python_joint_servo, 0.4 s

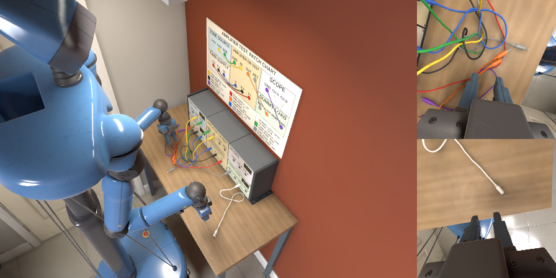R joints 12 -23 132 2 -101 -12, 314 -260 152, 14 0 -99, 0 -100 0, 26. L joints 15 -6 111 17 -106 -91, 400 237 120, 6 -28 -96, -99 -17 -1, 30. Torso joints 827. Base. Camera 21 -781 1318, 35 57 -74, 85 -52 0
right.servo_j([0.218, -0.394, 2.303, 0.032, -1.771, -0.206])
right.gripper.move(0.026)
left.servo_j([0.269, -0.096, 1.930, 0.303, -1.843, -1.588])
left.gripper.move(0.030)
torso.move(0.827)
base.move(0.000, 0.000, 0.000)

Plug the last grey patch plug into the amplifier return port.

left.servo_j([0.128, -0.093, 1.923, 0.252, -1.935, -1.985])
